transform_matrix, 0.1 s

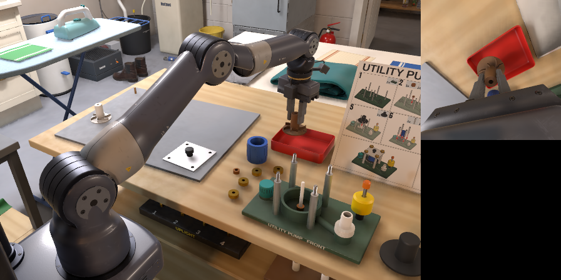R 697 -180 94, 0 0 -100, -27 -96 0, 26. Base. Camera -275 -528 651, 70 47 -53, 54 -84 -4
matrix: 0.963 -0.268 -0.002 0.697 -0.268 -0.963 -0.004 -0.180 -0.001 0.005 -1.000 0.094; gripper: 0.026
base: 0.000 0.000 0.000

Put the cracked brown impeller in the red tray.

matrix: 0.964 -0.268 -0.002 0.695 -0.268 -0.963 -0.004 -0.181 -0.001 0.005 -1.000 0.088; gripper: 0.000
